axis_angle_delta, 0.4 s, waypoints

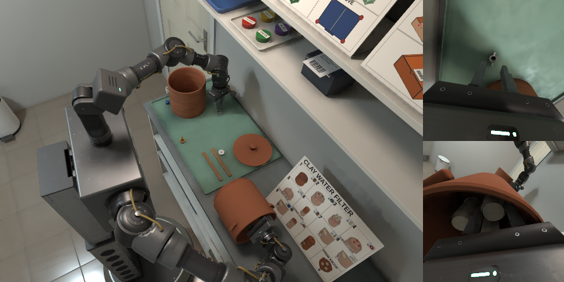R 476 -226 152, -13 99 -7, 63 13 76, 51. L 618 408 72, 0 0 -100, -94 -34 0, 32. Base. Camera 145 -629 1317, 22 54 -81, 93 -37 1

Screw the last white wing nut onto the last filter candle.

right position: 0.0 0.0 0.0; rotation: 0.90 0.25 0.36 0.4; gripper: 4.1
left position: 0.1 -0.1 -5.2; rotation: 0.07 0.09 0.99 2.8; gripper: 3.1
base: 0.0 0.0 0.0
